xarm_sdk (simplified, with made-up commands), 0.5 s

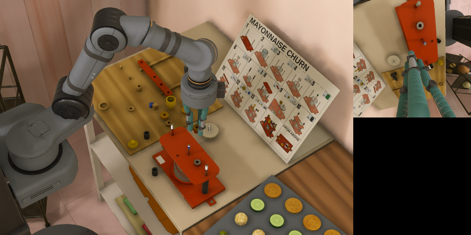R 500 -174 1003, 0 0 -100, -89 -46 0, 22. Base. Camera -110 -977 2265, 35 53 -77, 83 -55 0
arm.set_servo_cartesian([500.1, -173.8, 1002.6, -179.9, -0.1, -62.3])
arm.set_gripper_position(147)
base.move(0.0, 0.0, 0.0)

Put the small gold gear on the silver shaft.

arm.set_servo_cartesian([466.5, -192.0, 1010.1, -180.2, 0.3, -34.3])
arm.set_gripper_position(117)
